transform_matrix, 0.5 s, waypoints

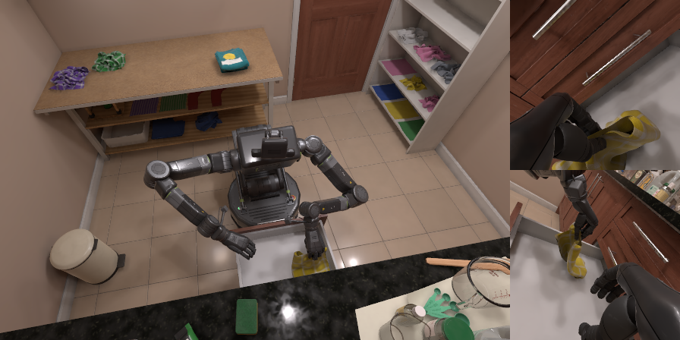R 540 -192 710, 10 18 -98, 50 84 21, 46, tips 15 16 124, 21 77 125, 4 78 125, -13 78 122, -28 80 110. L 607 91 648, 18 -1 -98, -98 3 -18, 0, tips 16 -38 125, 19 -53 126, 4 -53 125, -12 -46 121, -28 -49 109. Base. Camera 973 -188 1863, -59 8 -80, 19 98 -4
right matrix: -0.861 0.499 0.104 0.540 0.509 0.841 0.183 -0.192 0.004 0.210 -0.978 0.710; gripper: 0.046; thumb: 0.015 0.016 0.124; index: 0.021 0.077 0.125; middle: 0.004 0.078 0.125; ring: -0.013 0.078 0.122; little: -0.028 0.080 0.110
left matrix: -0.035 -0.982 0.184 0.607 -0.999 0.034 -0.007 0.091 0.001 -0.184 -0.983 0.648; gripper: 0.000; thumb: 0.016 -0.038 0.125; index: 0.019 -0.053 0.126; middle: 0.004 -0.053 0.125; ring: -0.012 -0.046 0.121; little: -0.028 -0.049 0.109
base: 0.000 0.000 0.000

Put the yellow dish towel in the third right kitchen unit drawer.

right matrix: -0.860 0.499 0.104 0.540 0.509 0.841 0.183 -0.192 0.004 0.210 -0.978 0.710; thumb: 0.015 0.017 0.124; middle: 0.004 0.077 0.125; ring: -0.013 0.077 0.122; little: -0.028 0.079 0.110
left matrix: -0.034 -0.999 0.031 0.502 -0.999 0.034 0.003 0.095 -0.004 -0.031 -1.000 0.546; thumb: 0.018 -0.064 0.115; index: 0.019 -0.038 0.120; middle: 0.004 -0.047 0.122
